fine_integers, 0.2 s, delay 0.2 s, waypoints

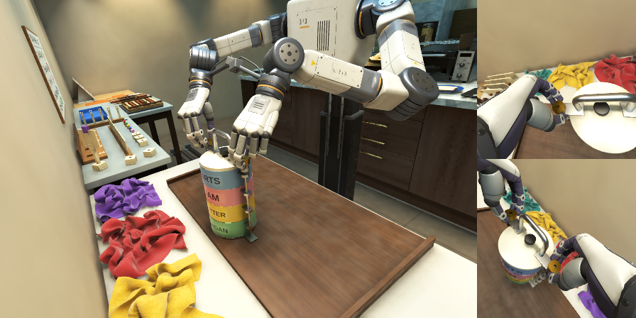R 666 15 248, -6 19 -98, 95 31 0, 22, tips 15 29 125, 24 66 125, 6 66 126, -10 40 66, -22 39 59. L 686 180 247, 7 -20 -98, -95 -31 0, 23, tips 16 -29 125, 24 -65 126, 6 -67 126, -10 -40 66, -21 -39 59. Base. Camera 1019 556 488, -58 -69 -43, -73 68 -10
66621,1522,24762,-17430,-24063,-1811,2218,1457,2862,12467,2366,6577,12538,639,6585,12583,-990,3984,6617,-2152,3916,5944,68641,17952,24740,24328,-17666,2609,2252,1554,-2866,12462,2429,-6543,12613,589,-6693,12566,-1002,-3962,6564,-2090,-3876,5875,0,0,0

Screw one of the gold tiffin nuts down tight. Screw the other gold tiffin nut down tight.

66611,1534,24730,-17965,-23696,-1865,689,1657,4262,12067,2266,5877,12338,639,5885,12283,-990,4084,6417,-2079,3950,5864,68593,17990,24727,23909,-18172,2564,522,1754,-4866,11762,2229,-5443,12213,590,-5693,12166,-1001,-4062,6364,-2090,-3976,5775,-3,-3,-2
